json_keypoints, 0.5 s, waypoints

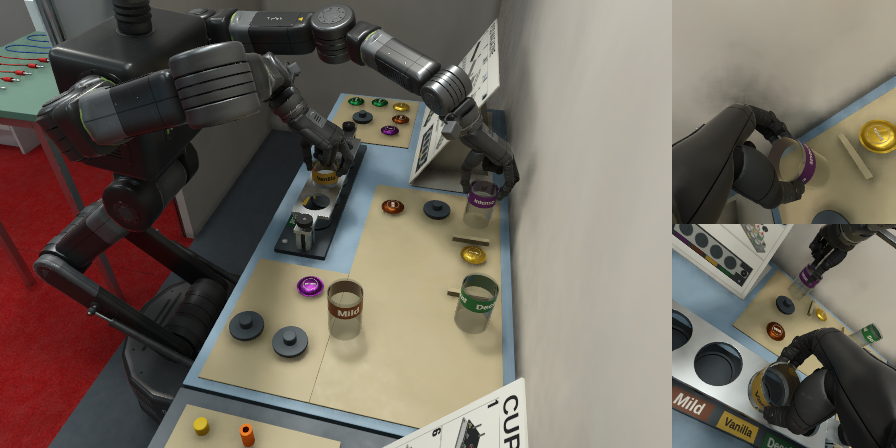R 399 13 96, 0 2 -100, 100 1 0, 48, tips 14 13 124, 23 77 125, 6 77 125, -10 43 55, -22 42 50. L 726 25 87, 0 0 -100, -100 -1 0, 49, tips 15 -15 124, 24 -79 125, 6 -79 125, -10 -40 64, -21 -39 58. Base. Camera 630 -805 660, -19 74 -65, 97 25 0
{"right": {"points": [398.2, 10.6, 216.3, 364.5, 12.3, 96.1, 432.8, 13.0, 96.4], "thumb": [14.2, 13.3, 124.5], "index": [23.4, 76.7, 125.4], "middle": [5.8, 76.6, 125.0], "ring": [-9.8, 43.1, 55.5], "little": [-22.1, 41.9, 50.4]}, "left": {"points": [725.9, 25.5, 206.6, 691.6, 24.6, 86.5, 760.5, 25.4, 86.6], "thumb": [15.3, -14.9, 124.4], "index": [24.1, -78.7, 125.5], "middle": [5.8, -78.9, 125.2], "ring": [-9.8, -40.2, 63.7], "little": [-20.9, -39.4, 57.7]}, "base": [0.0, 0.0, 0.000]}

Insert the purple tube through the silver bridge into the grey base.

{"right": {"points": [397.9, 9.3, 216.3, 371.8, 12.4, 96.2, 425.3, 12.9, 96.5], "thumb": [18.3, 59.7, 109.5], "index": [21.1, 52.1, 119.1], "middle": [6.2, 54.0, 117.9], "ring": [-10.1, 41.6, 57.1], "little": [-21.4, 41.0, 51.3]}, "left": {"points": [725.8, 24.2, 244.9, 699.1, 24.2, 124.8, 753.0, 24.9, 124.9], "thumb": [19.3, -58.7, 109.0], "index": [21.8, -53.7, 119.5], "middle": [5.8, -55.9, 117.2], "ring": [-9.7, -40.1, 59.5], "little": [-20.9, -39.5, 54.0]}, "base": [-0.3, 0.3, 0.000]}
